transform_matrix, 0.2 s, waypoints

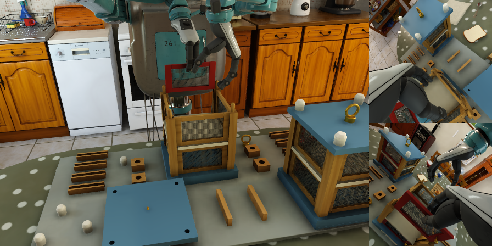R 425 -17 308, 0 -1 -100, 100 7 0, 4, tips 15 38 125, 21 58 125, 4 57 126. L 576 5 328, 0 -56 -83, 0 -83 56, 70, tips 15 -4 125, 21 -89 126, 4 -89 126. Base. Camera 1287 -175 591, -87 13 -48, 17 99 -3
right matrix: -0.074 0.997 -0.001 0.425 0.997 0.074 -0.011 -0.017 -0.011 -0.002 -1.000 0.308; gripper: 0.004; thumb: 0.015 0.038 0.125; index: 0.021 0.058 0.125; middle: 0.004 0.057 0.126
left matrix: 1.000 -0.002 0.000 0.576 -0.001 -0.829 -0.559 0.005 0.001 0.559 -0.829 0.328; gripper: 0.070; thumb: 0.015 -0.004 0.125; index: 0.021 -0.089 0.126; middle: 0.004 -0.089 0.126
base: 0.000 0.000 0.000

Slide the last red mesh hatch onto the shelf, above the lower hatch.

right matrix: -0.074 0.997 -0.001 0.425 0.997 0.074 -0.011 -0.017 -0.011 -0.001 -1.000 0.301; gripper: 0.000; thumb: 0.015 0.043 0.124; index: 0.021 0.055 0.124; middle: 0.004 0.054 0.125
left matrix: 1.000 -0.002 0.000 0.576 -0.001 -0.830 -0.558 0.005 0.001 0.558 -0.830 0.328; gripper: 0.071; thumb: 0.016 -0.004 0.125; index: 0.021 -0.090 0.126
